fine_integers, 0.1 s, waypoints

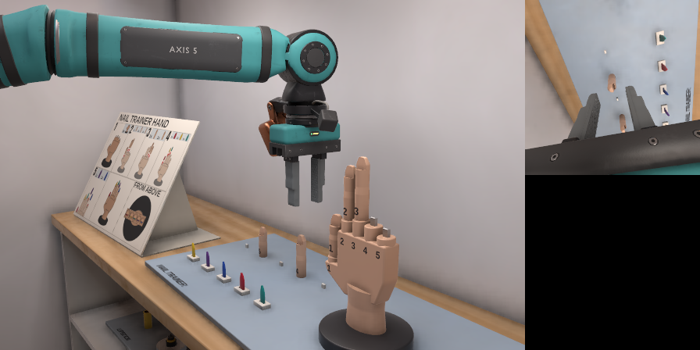R 583 148 160, 0 -1 -100, -84 -54 1, 36. Camera 525 -694 363, -1 98 -19, 100 1 -2
58348,14837,16007,27483,-15090,-4,3619

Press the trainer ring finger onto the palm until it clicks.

57727,16800,11115,27523,-15110,-43,3619
